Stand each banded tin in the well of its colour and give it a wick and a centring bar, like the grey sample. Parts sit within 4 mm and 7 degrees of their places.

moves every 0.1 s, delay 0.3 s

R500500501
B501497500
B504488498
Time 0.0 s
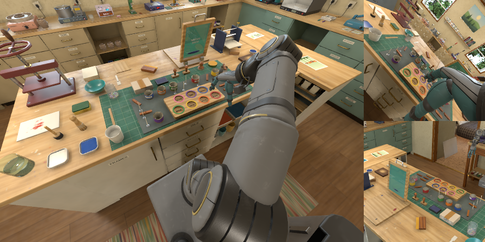C553 R538585340500600500447500585081t513490603i518589604m503590605e520551251 E468553

B507476496
B511464495
B514454494
B517445492
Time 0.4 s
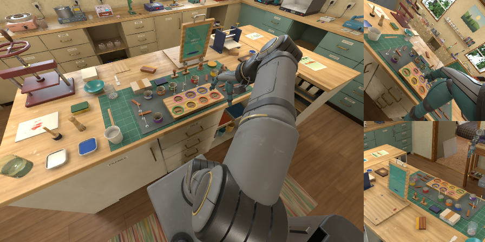C553 R538581342500600501448500586081t513490603i518589604m503590605e518547253 E468553

B519439491
B520435491
B520435491
B519436491
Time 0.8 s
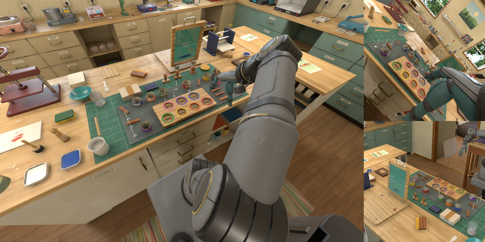C553 R540583342500600500448500585081t513490603i518589604m503590605e518549251 E468553

B518440491
B516447492
B514456494
B511466495
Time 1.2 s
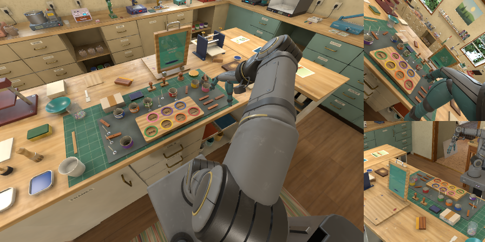C553 R541580345500600500448500585081t513490603i518589604m503590605e520546254 E468553

B507477497
B503489498
hold
hold
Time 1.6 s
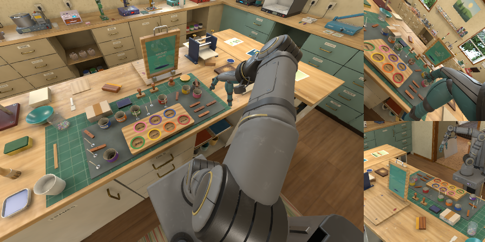C554 R538585344500600500447500585081t513490603i518589604m503590605e518551253 E468553

hold
hold
E501500
E516501
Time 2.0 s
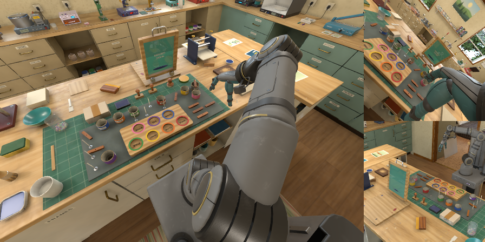C553 R534585341500600500447500585081t513490603i518589604m503590605e515551252 E468553

E544502
E579503
E606503
E617503
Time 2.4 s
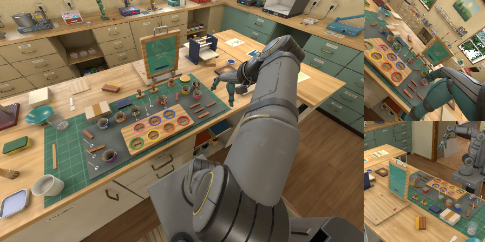C553 R535585341500600500448500585081t513490603i518589604m503590605e515551252 E470553

E607503
E579503
hold
hold
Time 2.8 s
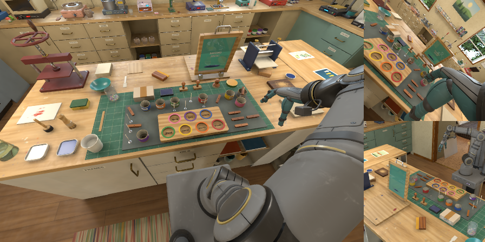C554 R573582319500600500483500599081t513490603i518589604m503590605e522548244 E494554

hold
hold
hold
hold
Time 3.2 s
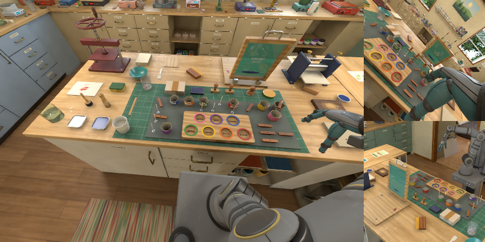C554 R593583299500600500509500600081t513490603i518589604m503590605e525549240 E506554

hold
R501502501
R501508501e500509500
R500518501e500518500
R500527501e500526500
R500531501e499527499
R501531501e500526499
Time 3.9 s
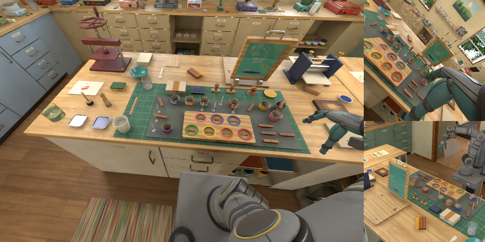C554 R594584299500600500509500600081t513490603i518589604m503590605e525549239 E506554

R501528501e500525500
R501521501e500525501
R500512501e501520501
R500505501
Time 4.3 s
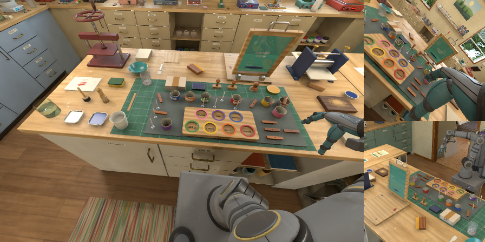C555 R597586296500600500510500599081t513490603i518589604m503590605e528549237 E506554

hold
hold
R503507505t500502501i500498501m500498500
R506513511500499500500t500505501i500495501m500495500
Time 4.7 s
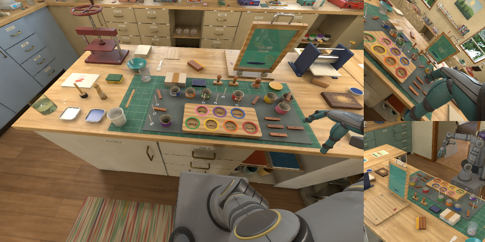C554 R595582298500600500510500599081t513490603i518589604m503590605e525548239 E506554

R512519523500497500500m500495500
R518522534500496500500t500506500i500495500m500495500
R524523545500495500500t500505500i500496500m500495500
R528522551500494500500t500505501m500498500
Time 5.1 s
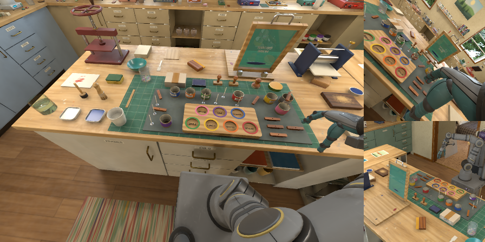C554 R596584300500600500510500600080t513493604i518585605m503586605e526547240 E506554

R530521554500494500500t500515501i500490501m500494500
R530521555500494500500t499500500i500499500m500498500
R530522555500494499500t500497499m500499500
R529522555501494499500t500493499
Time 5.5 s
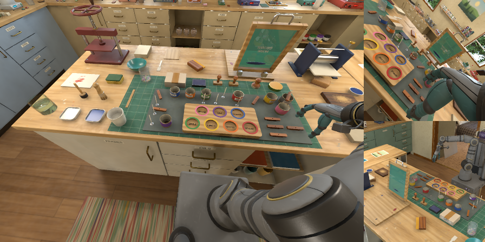C554 R604592315500600500503500600069t513499605i518580605m503582605e537544248 E506554

R529522555501494499500
R529522555501494500500i500501500
R529523555501494500500
R529524554501494500500
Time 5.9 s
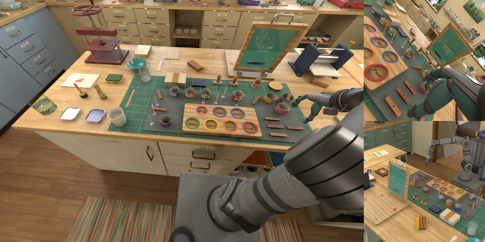C554 R614599333500600499496501600068t512499604i518579605m503580605e551544264 E506554

R528526551501495499500
R526527547501495499500
R521528538501496499500
R515528528501497500500
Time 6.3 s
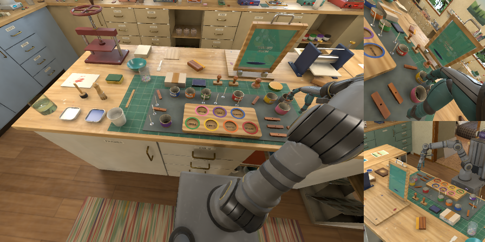C554 R624607352499600499489501599069t513499604i518580605m503580605e564551281 E506554

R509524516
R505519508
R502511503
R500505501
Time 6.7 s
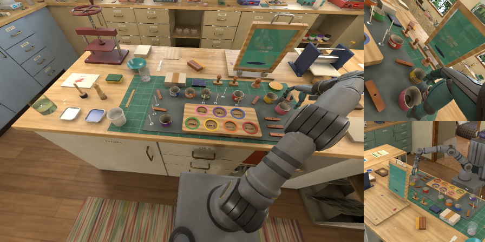C554 R630617364500600500484500599069t513499604i518580605m503580605e575563292 E506554

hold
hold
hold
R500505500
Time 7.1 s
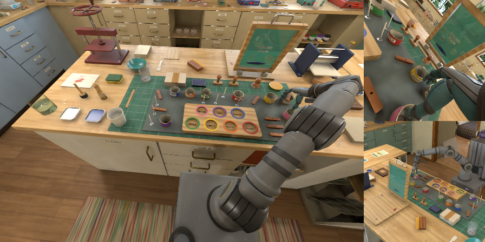C554 R631621365500600500484500599069t513499604i518580605m503580605e577566293 E506554

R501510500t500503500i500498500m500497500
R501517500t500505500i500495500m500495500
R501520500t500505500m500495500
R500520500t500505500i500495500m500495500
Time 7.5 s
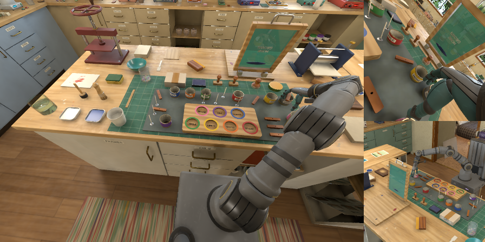C554 R631622365500600500484500599069t513499604i518580605m503580605e577566293 E506554

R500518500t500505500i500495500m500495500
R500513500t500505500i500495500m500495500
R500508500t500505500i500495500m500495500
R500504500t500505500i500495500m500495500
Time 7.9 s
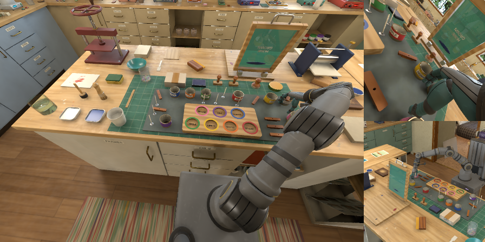C554 R631629365500600500484500599057t513505604i518574605m504574605e577567294 E506554

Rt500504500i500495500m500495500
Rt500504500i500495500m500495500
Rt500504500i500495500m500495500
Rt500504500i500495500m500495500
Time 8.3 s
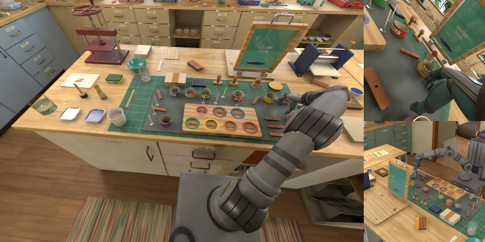C554 R632631365500600500484500599045t513510604i518568605m504567605e578568294 E506554

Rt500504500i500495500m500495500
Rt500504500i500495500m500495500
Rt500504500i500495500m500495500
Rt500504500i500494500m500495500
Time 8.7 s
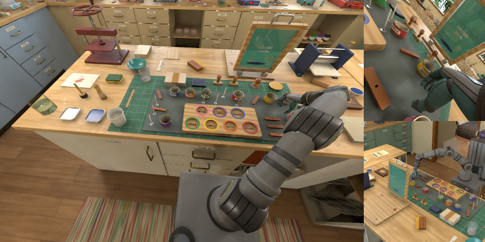C554 R632632365500600500484500599035t513515604i518562605m504561605e578568294 E506554

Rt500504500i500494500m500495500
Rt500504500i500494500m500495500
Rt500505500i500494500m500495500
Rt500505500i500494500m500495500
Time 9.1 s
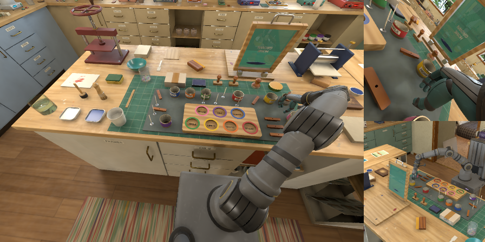C554 R632632365500600500484500599024t513519604i518555606m504555605e578568294 E506554

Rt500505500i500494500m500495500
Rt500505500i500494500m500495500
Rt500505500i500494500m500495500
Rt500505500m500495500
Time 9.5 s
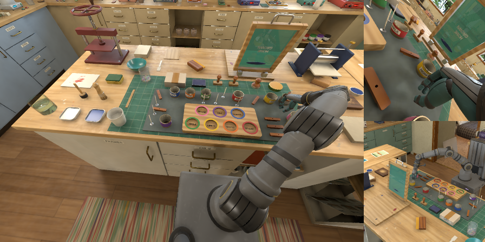C554 R632632365500600500484500599012t513524605i518548606m504549605e578568294 E506554

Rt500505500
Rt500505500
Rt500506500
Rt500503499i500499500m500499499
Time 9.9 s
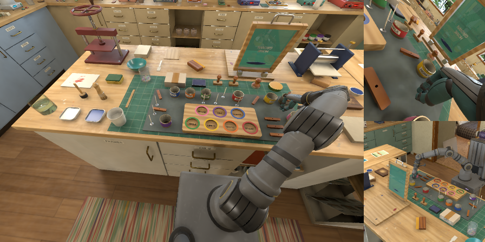C554 R632632365500600500484500599000t513530605i518541605m504543606e578568294 E506554

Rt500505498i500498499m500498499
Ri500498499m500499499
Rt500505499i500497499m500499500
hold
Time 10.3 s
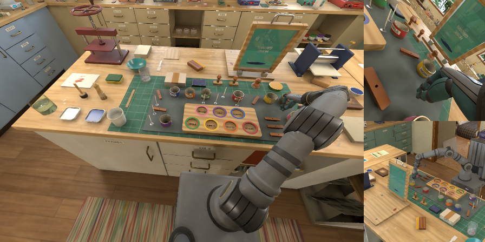C554 R632632365500600500484500599000t513533605i518542605m504542605e578568294 E506554

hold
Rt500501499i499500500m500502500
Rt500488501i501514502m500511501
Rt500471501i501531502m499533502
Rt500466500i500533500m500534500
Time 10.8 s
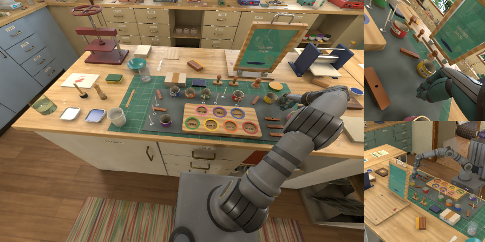C554 R632632365500600500484500599000t512534605i518542605m504541605e578568294 E506554

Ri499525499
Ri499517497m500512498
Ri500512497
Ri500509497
